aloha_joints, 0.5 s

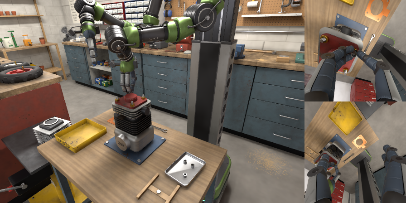R joints 22 15 107 41 -106 121, 535 -335 385, 0 0 -100, -59 -81 0, 126, tips 0 -75 146, 12 74 147, -12 74 147. L joints -35 37 50 32 -111 56, 508 -139 254, 1 0 -100, -96 -27 -1, 7, tips 0 12 145, 12 -11 147, -12 -12 147. Torso joints 829. Base. Camera 1027 395 549, -70 -56 -44, -61 79 -4
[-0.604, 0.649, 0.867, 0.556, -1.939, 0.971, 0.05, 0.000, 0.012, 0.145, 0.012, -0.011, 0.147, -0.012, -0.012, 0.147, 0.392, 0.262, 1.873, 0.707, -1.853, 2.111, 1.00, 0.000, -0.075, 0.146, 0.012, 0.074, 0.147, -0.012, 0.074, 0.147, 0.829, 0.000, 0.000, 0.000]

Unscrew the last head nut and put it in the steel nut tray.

[-0.585, 0.568, 1.008, 0.660, -1.799, 1.289, 0.00, 0.000, 0.003, 0.142, 0.012, -0.003, 0.145, -0.012, -0.002, 0.144, 0.392, 0.261, 1.876, 0.707, -1.853, 2.112, 1.00, 0.000, -0.075, 0.146, 0.012, 0.074, 0.147, -0.012, 0.074, 0.147, 0.829, 0.000, 0.000, 0.000]
